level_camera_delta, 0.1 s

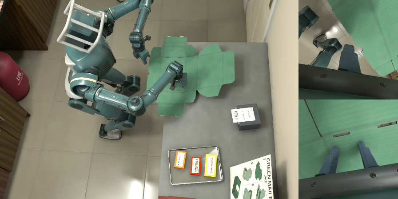R -43 1756 951, 0 100 2, -100 0 8, 44. L -236 1719 1104, 11 98 -16, 61 -20 -77, 0. Base. Camera 2591, -11 89 44, 99 12 0

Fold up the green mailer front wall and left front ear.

R500512500500500501501 L492543483515512492500 B500500500
